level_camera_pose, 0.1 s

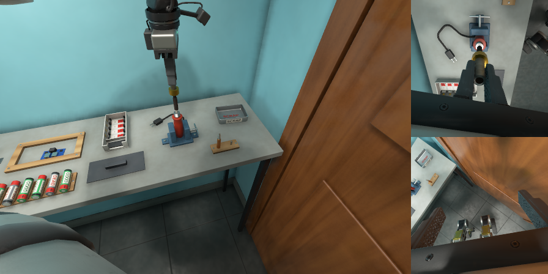R 263 -79 30, 21 87 45, 90 0 -43, 110. L -86 247 451, 0 100 0, 7 0 -100, 15. Base. Head 25 46. Camera 475, 0 72 70, 100 0 0
R566480258521587545590500457110 L479562363500600500507500400015 B500500500 E500500

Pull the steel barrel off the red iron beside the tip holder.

L482555362500600500493500400000
